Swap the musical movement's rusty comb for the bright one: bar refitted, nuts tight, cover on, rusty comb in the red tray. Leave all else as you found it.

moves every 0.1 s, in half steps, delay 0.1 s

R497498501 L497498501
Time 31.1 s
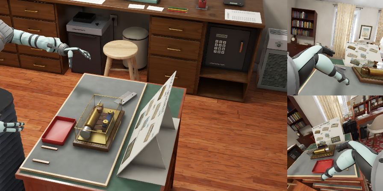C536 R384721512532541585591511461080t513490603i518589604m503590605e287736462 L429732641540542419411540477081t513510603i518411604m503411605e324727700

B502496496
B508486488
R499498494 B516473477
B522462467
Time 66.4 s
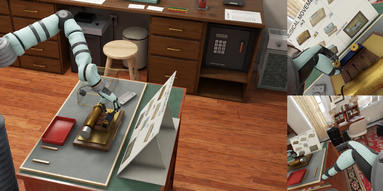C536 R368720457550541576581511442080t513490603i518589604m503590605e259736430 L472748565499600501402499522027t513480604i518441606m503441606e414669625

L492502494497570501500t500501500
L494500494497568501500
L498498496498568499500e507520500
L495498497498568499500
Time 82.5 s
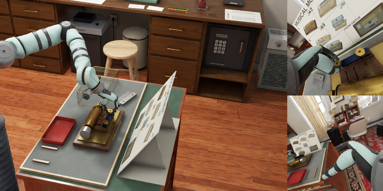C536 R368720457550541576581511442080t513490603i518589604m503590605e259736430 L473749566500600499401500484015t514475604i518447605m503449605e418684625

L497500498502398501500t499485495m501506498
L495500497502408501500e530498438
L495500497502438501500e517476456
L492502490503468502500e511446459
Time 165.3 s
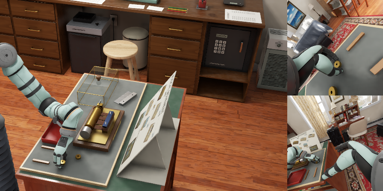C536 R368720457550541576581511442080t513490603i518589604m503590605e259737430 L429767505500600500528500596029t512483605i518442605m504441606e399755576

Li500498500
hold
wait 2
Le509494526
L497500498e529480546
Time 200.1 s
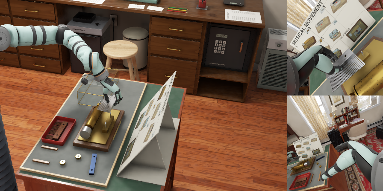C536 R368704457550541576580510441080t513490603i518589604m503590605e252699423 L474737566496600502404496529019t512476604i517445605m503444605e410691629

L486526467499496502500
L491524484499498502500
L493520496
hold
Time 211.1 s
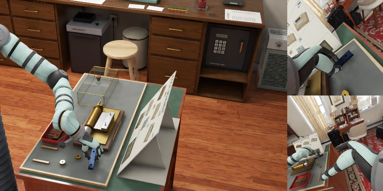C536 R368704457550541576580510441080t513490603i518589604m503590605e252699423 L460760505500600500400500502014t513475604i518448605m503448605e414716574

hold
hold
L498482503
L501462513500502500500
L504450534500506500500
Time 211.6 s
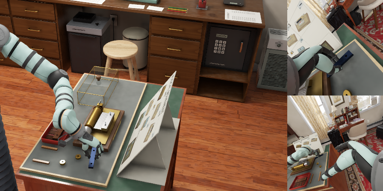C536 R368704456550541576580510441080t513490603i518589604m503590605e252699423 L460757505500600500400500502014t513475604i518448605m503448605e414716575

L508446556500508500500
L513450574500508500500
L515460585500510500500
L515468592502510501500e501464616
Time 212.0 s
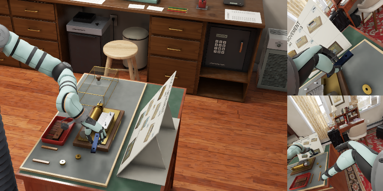C536 R368704456550541576580510441080t513490603i518589604m503590605e252699423 L463746517501600500400501508014t513475604i518448605m503448605e417712587

L517474596502510501500
L517482596500512500500
L517490593500510500500
L515496585502508501500
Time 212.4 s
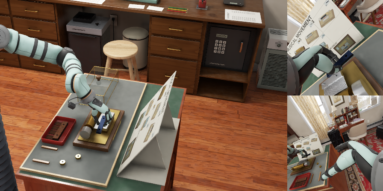C536 R368704457550541576580510441080t513490603i518589604m503590605e252699423 L466741535501600500401501515014t513475604i518448605m503448605e416705608

L513502571502506501500
L510510553500504500500
L505518535500502500500
L500522517
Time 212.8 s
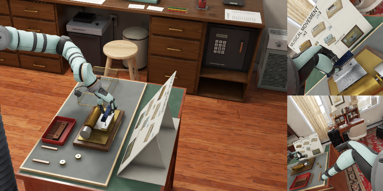C536 R368704457550541576580510441080t513490603i518589604m503590605e252699423 L470741554501600499402501521014t513475604i518448605m503448605e412700623

L498522503
L498512496
hold
hold
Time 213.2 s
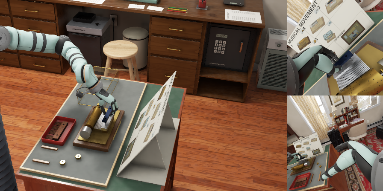C536 R368704457550541576580510441080t513490603i518589604m503590605e252699423 L471745557501600499402501521014t513475604i518448605m503448605e410701625

hold
L495504497500502500500
L495506497
L496508495
L496508495
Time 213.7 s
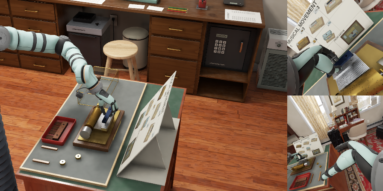C536 R368704457550541576580510441080t513490603i518589604m503590605e252699423 L471745557501600499403501522014t513475604i518448605m503448605e410701625

L497508498
L497508498
L495506497
hold
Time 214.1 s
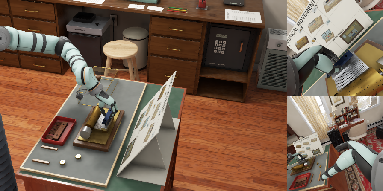C536 R368704457550541576580510441080t513490603i518589604m503590605e252699423 L471747557501600499403501522014t513475604i518448605m503448605e410702624

hold
hold
L498506496
L498510496
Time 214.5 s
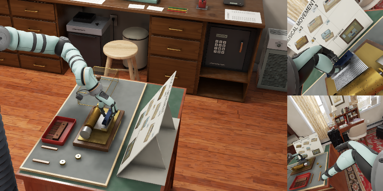C536 R368704457550541576580510441080t513490603i518589604m503590605e252699423 L471748556501600499403501522014t513475604i518448605m503448605e410702624

L498510496
L498506496
L497504498
L496502499
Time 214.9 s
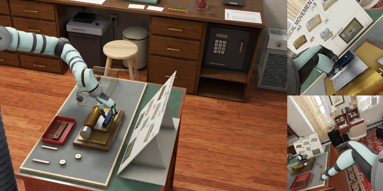C536 R368704457550541576580510441080t513490603i518589604m503590605e252699423 L471750556501600499402501522014t513475604i518448605m503448605e410703624

hold
L495500497t502488497
hold
L496502495
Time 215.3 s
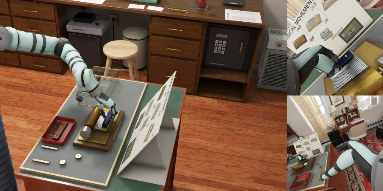C536 R368704457550541576580510441080t513490603i518589604m503590605e252699423 L471750557501600499403501522014t513475604i518448605m503448605e409703624

hold
L498502496
L498506496
L497508498
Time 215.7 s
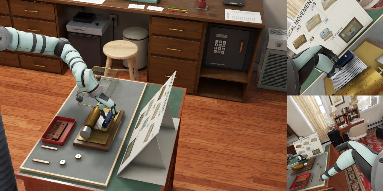C536 R368704457550541576580510441080t513490603i518589604m503590605e252699423 L471750556501600499402501522015t513475604i518448605m503448605e409703624

L497506498
hold
hold
hold
Lt501493498i499504499m500502499
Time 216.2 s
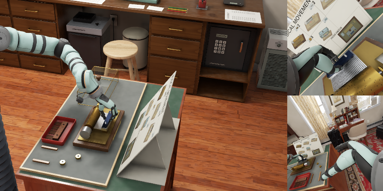C536 R368704457550541576580510441080t513490603i518589604m503590605e252699423 L471751556501600499403501522014t513475605i518448605m503448605e409704624

Lt500501500i500501500m500501500
Li500499500m500499500
Lt500502500i500498500m500498500
Lt500502500i500498500m500497500
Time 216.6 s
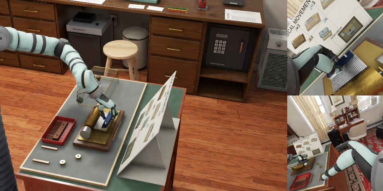C536 R368704457550541576580510441080t513490603i518589604m503590605e252699423 L471751556501600499403501522017t513477605i518447605m503447605e409704624

L495502497t500502500i500497500m500497500
Lt500505500i500494500m500494500
Li500494500m500494500
hold
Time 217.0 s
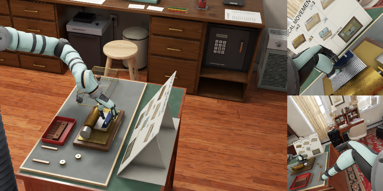C536 R368704457550541576580510441080t513490603i518589604m503590605e252699423 L471751556501600499403501522025t513480605i518443605m503442605e409704624

hold
hold
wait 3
L497482498t500501500i500498500m500499500
L494462494500502500500
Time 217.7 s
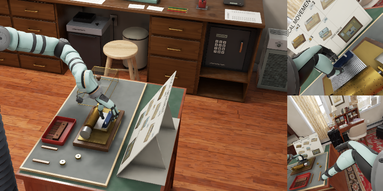C536 R368704457550541576580510441080t513490603i518589604m503590605e252699423 L471751556501600499402501522031t513482605i518439605m503439605e409704624

L484452477
L471448457502504501500
L460464437502506501500
L451486422502506501500
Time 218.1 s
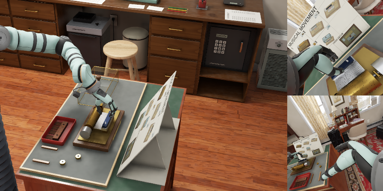C536 R368704457550541576580510441080t513490603i518589604m503590605e252699423 L468741552501600499403501524033t513483605i518438605m503438605e412700623

L446504416501508503500
L444516414501508503500
L446526418501508503500
L447534421499508502500
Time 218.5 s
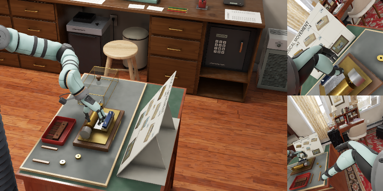C536 R368704457550541576580510441080t513490603i518589604m503590605e252699423 L457741535501600500404501529033t513483605i518438605m503438605e415706610

L451542426500508500500
L455550431500506500500
L462552446499506502500
L472552462
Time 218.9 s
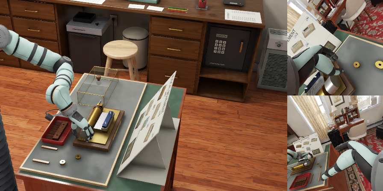C536 R368704457550541576580510441080t513490603i518589604m503590605e252699423 L447749519500600500406500535033t513483605i518438605m503438605e414715597

L485546480500502500500
L492534490
L496518495
L497506498
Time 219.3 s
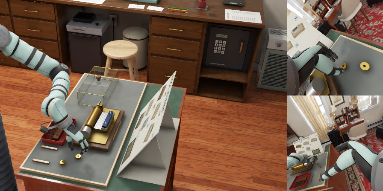C536 R368704457550541576580510441080t513490603i518589604m503590605e252699423 L443759513500600500407500537033t513483605i518438605m503438605e411720593

hold
hold
L498520499
L500540500
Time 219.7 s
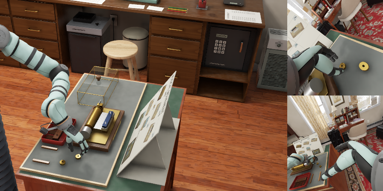C536 R368704457550541576580510441080t513490603i518589604m503590605e252699423 L443760513500600500407500537033t513483605i518438605m503438605e411720593

L500538500
L498526499
hold
L496504499
